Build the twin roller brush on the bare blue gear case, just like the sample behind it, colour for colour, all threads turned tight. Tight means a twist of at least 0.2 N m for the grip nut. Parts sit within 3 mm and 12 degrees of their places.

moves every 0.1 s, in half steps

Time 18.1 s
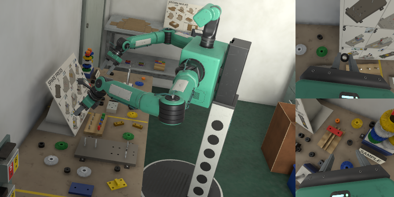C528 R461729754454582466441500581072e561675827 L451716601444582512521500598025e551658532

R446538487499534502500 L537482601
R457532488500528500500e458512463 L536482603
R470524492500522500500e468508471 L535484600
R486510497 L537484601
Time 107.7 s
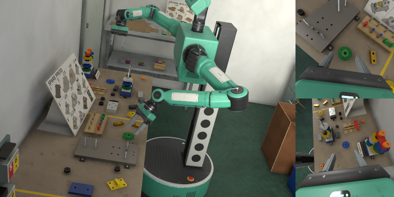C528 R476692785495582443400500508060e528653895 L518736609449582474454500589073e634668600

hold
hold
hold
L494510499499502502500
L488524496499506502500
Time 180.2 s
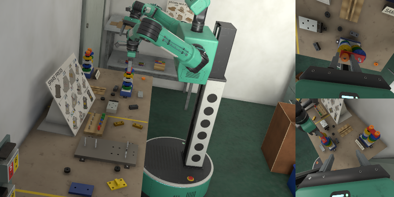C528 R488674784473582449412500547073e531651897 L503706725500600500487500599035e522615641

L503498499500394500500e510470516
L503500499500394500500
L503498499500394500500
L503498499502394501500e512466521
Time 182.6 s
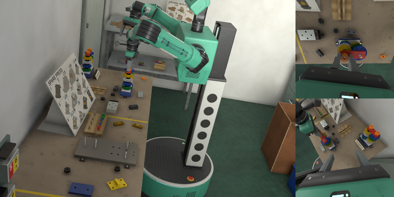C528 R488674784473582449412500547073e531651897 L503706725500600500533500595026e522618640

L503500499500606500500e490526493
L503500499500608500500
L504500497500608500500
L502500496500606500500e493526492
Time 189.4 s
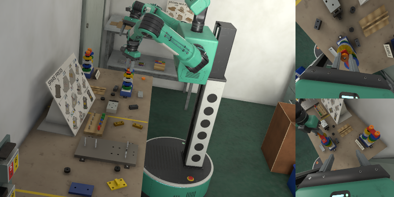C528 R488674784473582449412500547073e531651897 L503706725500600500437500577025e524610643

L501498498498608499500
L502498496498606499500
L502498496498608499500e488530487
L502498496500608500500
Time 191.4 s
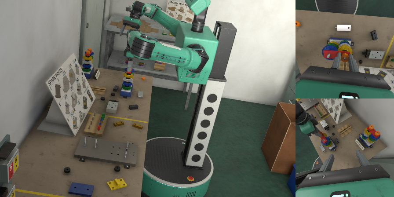C528 R488674784473582449412500547073e531651897 L504706725500600500475500403025e517636634

L499500497499606502500e496516498
L499500497500606500500
L499500497500608500500
L501500498500584500500e498512495
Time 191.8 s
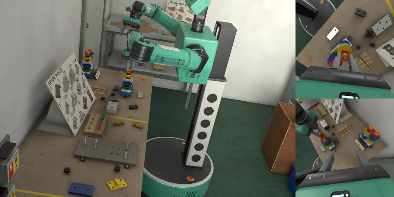C528 R488674784473582449412500547073e531651897 L504706725500600500414500450025e516640634

L501500498500540500500
hold
hold
L501500498500500500511
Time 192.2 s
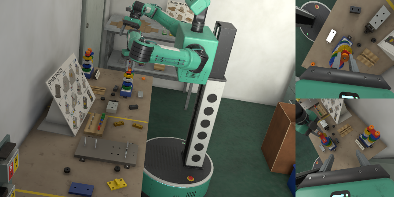C528 R488674784473582449412500547073e531651897 L504706725500600500409500458026e516640633

hold
hold
hold
L504498500500492500500
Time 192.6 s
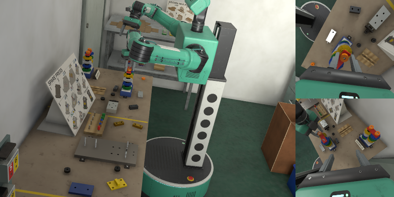C528 R488674784473582449412500547073e531651897 L504706725500600500409500458036e516641633

L502498501500454500500
L502498501502414501500e502488505
L503498499502398501500
L503498499500394500500
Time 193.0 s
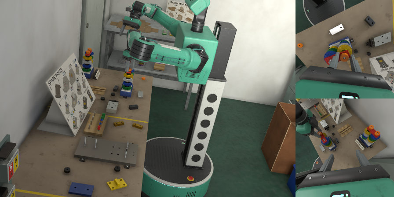C528 R488674784473582449412500547073e531651897 L504706725500600500452500412036e517638634

L502498501500392500500e501482507
L502498501500392500500
L503498499500394500500
L501500498500394500500e503484504
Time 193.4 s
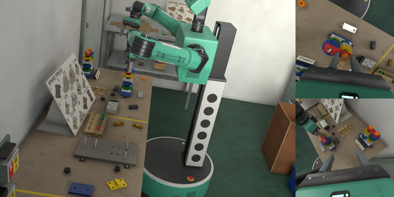C528 R488674784473582449412500547073e531651897 L504706725500600500531500405036e517635635

L500498500502392501500
L500498500502392501500e504482506
L503498499500394500500
L503498499500394500500
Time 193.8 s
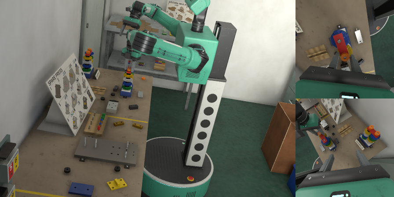C528 R488674784473582449412500547073e531651897 L504706725500600500590500457036e518631636

L501498498500394500500e504480506
L501498498500392500500
L501498498500392500500e505478507
L503498499502392501500
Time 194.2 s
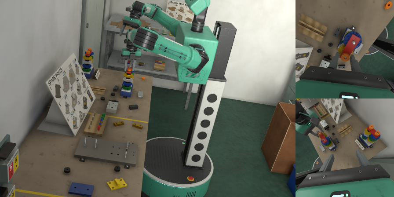C528 R488674784473582449412500547073e531651897 L503706725500600500593500536036e519626637

L503500499499394502500
L501500498500392500500e505476512
L501498498500394500500
L503496499500394500500
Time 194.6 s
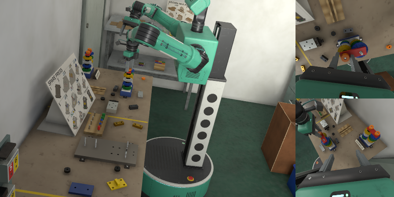C528 R488674784473582449412500547073e531652897 L503706725500600500538500593036e521621639

L504498497500392500500e507472513
L504500497500392500500
L503498499499392502500
L503498499499394502500
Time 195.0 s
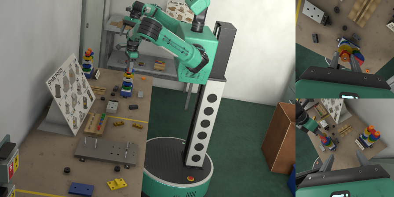C528 R488674784473582449412500547073e531651897 L503706725500600500458500591036e522615642

L503498499502394501500e510470516
L503498499502392501500
L503498499500392500500
L503498499500400500500
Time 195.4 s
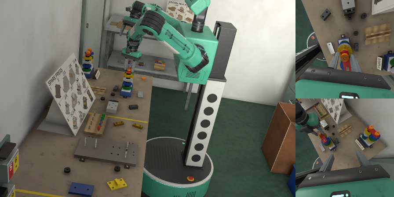C528 R488674784473582449412500547073e531651897 L504706725500600500405500532036e525608645

L503498499500440500500
L503498499500480500500
hold
L501500498500500500500
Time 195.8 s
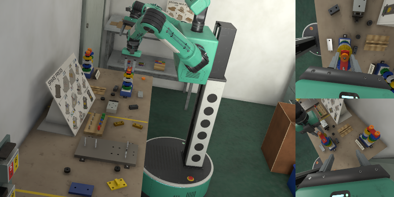C528 R488674784473582449412500547073e531651897 L504706725500600500401500515036e526605647

L503500499500500500464e500498504
hold
hold
hold
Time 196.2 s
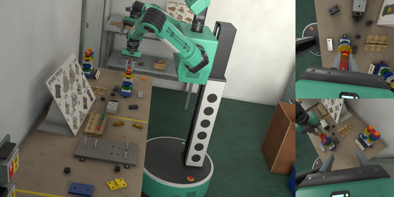C528 R488674784473582449412500547073e531652897 L504706725500600500401500515024e526605647

L503498499500508500500
L503498499500546500500
L503498499500586500500
L503498499500606500500
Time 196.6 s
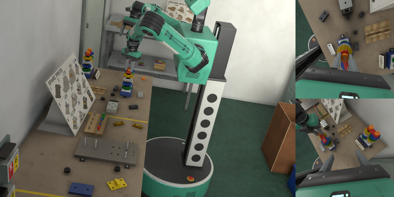C528 R488674784473582449412500547073e531652897 L504706725500600500417500556024e525608645

L503498499500610500500e487534482
L503498499500608500500
L503498499500608500500
L503498499500610500500e489532486
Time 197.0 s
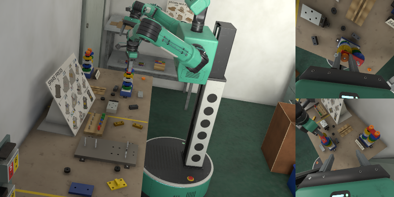C528 R488674784473582449412500547073e531651897 L503706725499600500485500599024e522616641

L503498499500610500500
L504498497498608499500
L504498497498608499500e491526491
L504498497498610499500
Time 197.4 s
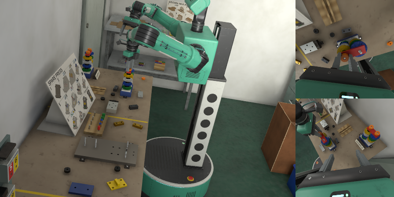C528 R488674784473582449412500547073e531651897 L503706726500600500563500578024e520622639

L502498496498608499500
L502498496498608499500e492522494
L502498496499608502500
L502498496499610502500
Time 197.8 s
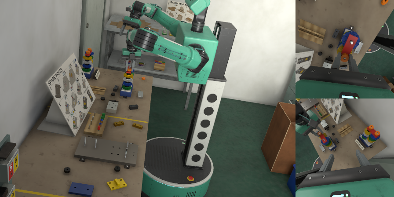C528 R488674784473582449412500547073e531651897 L504707726500600501600500507024e519627637

L502498496499610502500e496520496
L502498496499608502500
L502498496499608502500
L500498496499608502500e495518497
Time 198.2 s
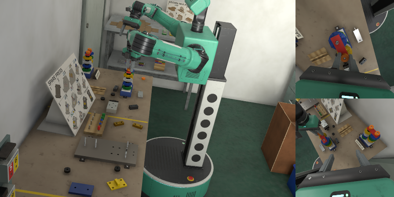C528 R488674784473582449412500547073e531652897 L504707726500600500572500431024e518632635

L500498496499608502500
L500498496499608502500e497516496
L500498496499608502500
L499498497499610502500e496520496
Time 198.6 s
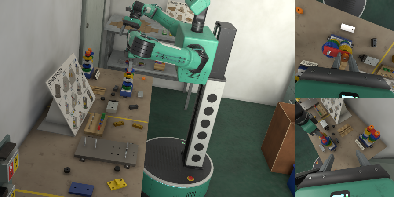C528 R488674784473582449412500547073e531652897 L504707725500600500499500400024e517636635

L499498497499610502500e496516494
L499498497500608500500
L499498497500602500500e498514495
L501498498500564500500
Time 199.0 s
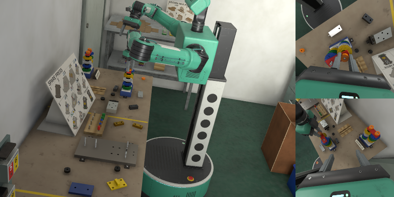C528 R488674784473582449412500547073e531651897 L504707725500600500430500428024e516639634

L501498498502522501500
hold
hold
L501498498500520500500
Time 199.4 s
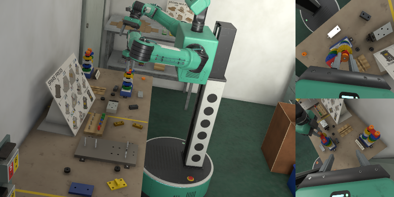C528 R488674784473582449412500547073e531651897 L504707725500600500426500433024e516640634

L501498498500538500500
L501498498500542500500
L501498498500540500500
L501498498500526500500
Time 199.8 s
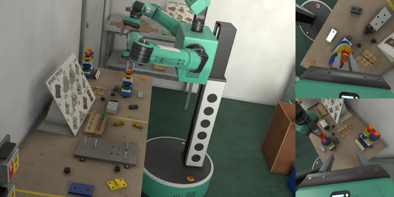C528 R488674784473582449412500547073e531651897 L504707725500600500410500457024e516641633

hold
hold
L503498499500500500512
hold
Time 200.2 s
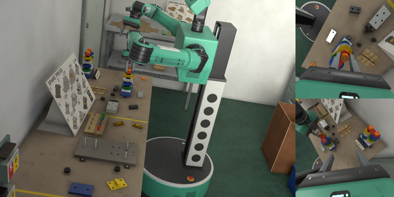C528 R488674784473582449412500547073e531651897 L504707725500600500409500459036e516642633

hold
hold
L502500501500494500500e500494500
L502500501500468500500e501490503
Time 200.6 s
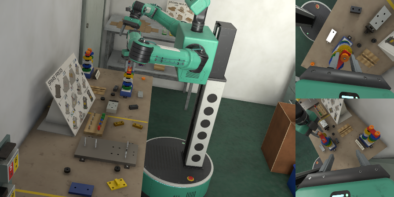C528 R488674784473582449412500547073e531651897 L504707725500600500411500454036e516641633

L503498499499440502500
L503498499499426502500
L503498499502422501500
L501498498502422501500e503490499
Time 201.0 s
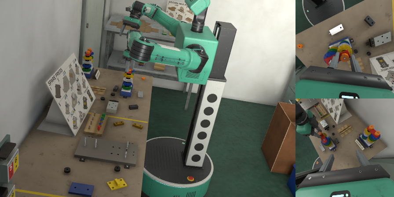C528 R488674784473582449412500547073e531652897 L504707725500600500449500414036e516639634

L501498498500428500500
L502498501500456500500
hold
hold
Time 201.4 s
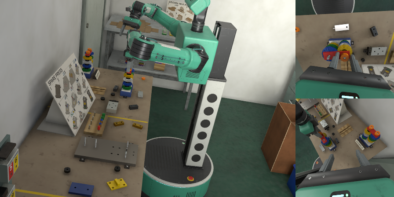C528 R488674784473582449412500547073e531651897 L504707725500600500474500404036e517638634

hold
L503500499500500500464
hold
L503498499
hold
